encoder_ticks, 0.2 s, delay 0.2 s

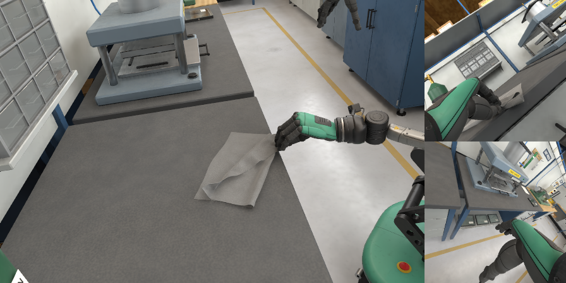R joints 103 19 -79 113 -116 101 -92, 428 47 379, 0 0 -100, 100 0 0, 96, tips 15 -12 123, 21 106 124, 4 106 125, -13 107 122, -28 104 102. L joints -40 21 22 133 -48 -29 78, 392 446 203, 65 38 -66, -59 -30 -75, 0, tips 13 -39 126, 20 -51 126, 5 -50 126, -13 -47 121, -28 -49 109. Torso joints 256. Camera 14 1053 706, 60 -57 -56, -75 -65 -14
3222,2269,1152,3335,725,3197,1005,96,15,-12,123,21,106,124,4,106,125,-13,107,122,-28,104,102,1596,2292,2302,3567,1503,1714,2931,0,13,-39,126,20,-51,126,5,-50,126,-13,-47,121,-28,-49,109,256

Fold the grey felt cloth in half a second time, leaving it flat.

3223,2269,1153,3335,726,3198,1005,96,15,-12,123,21,106,124,4,106,125,-13,107,122,-28,104,102,1389,2586,2546,3578,1949,1713,2823,0,17,-61,117,19,-37,121,5,-43,123,-13,-47,122,-28,-49,109,255
